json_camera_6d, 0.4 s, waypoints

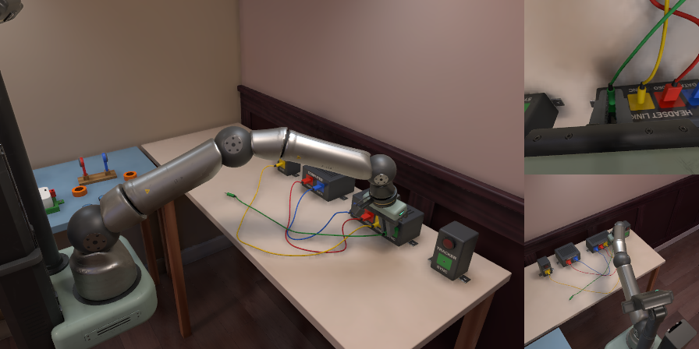R 352 156 1087, 28 75 60, -55 -39 74, 10. Camera 698, -1 -89 -46
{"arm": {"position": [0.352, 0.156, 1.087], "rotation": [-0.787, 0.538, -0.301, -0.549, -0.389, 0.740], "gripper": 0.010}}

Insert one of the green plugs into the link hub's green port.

{"arm": {"position": [0.363, 0.152, 1.093], "rotation": [-0.778, 0.557, -0.291, -0.550, -0.381, 0.743], "gripper": 0.000}}
